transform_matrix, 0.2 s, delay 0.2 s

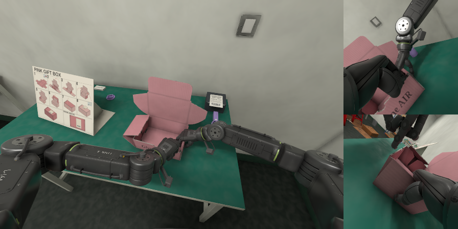R 484 -53 30, 6 19 -98, 27 94 20, 9, tips 13 29 105, 18 47 105, 3 53 105, -10 48 102, -24 49 92. L 407 -15 106, 31 -22 -93, -76 54 -38, 0, tips 18 -37 68, 14 -41 105, 5 -37 62, -8 -34 56, -19 -33 50. Base. Camera 129 0 603, 70 0 -71, 0 -100 0
right matrix: -0.962 0.266 0.063 0.484 0.274 0.942 0.195 -0.053 -0.008 0.205 -0.979 0.030; gripper: 0.009; thumb: 0.013 0.029 0.105; index: 0.018 0.047 0.105; middle: 0.003 0.053 0.105; ring: -0.010 0.048 0.102; little: -0.024 0.049 0.092
left matrix: -0.578 -0.755 0.310 0.407 -0.816 0.536 -0.216 -0.015 -0.003 -0.377 -0.926 0.106; gripper: 0.000; thumb: 0.018 -0.037 0.068; index: 0.014 -0.041 0.105; middle: 0.005 -0.037 0.062; ring: -0.008 -0.034 0.056; little: -0.019 -0.033 0.050
base: 0.000 0.000 0.000

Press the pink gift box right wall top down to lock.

right matrix: -0.960 0.275 0.045 0.483 0.279 0.940 0.197 -0.053 0.012 0.202 -0.979 0.015; gripper: 0.000; thumb: 0.014 0.038 0.102; index: 0.017 0.044 0.104; ring: -0.011 0.047 0.102; little: -0.023 0.048 0.092
left matrix: -0.578 -0.757 0.305 0.413 -0.816 0.537 -0.214 -0.013 -0.002 -0.373 -0.928 0.085; thumb: 0.018 -0.037 0.067; index: 0.014 -0.040 0.104; middle: 0.006 -0.037 0.063; ring: -0.009 -0.033 0.056
